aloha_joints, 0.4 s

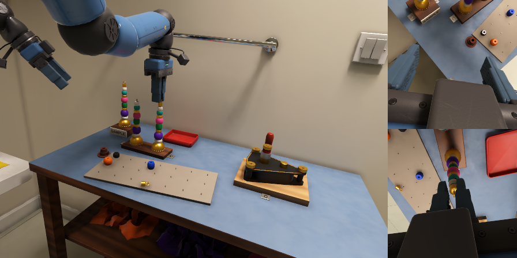R joints -8 28 74 0 -102 -85, 596 -142 200, 0 0 -100, 100 5 0, 14. L joints 1 -10 119 28 -80 -43, 464 120 230, 45 -45 -77, -70 -71 0, 94. Torso joints 814. Camera -67 -547 399, 86 35 -36, 41 -91 10
[0.019, -0.183, 2.081, 0.486, -1.395, -0.758, 1.00, -0.144, 0.489, 1.286, -0.003, -1.777, -1.482, 0.15, 0.814]

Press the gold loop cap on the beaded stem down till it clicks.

[0.019, -0.183, 2.081, 0.486, -1.395, -0.758, 1.00, -0.144, 0.489, 1.278, -0.003, -1.770, -1.482, 0.00, 0.814]
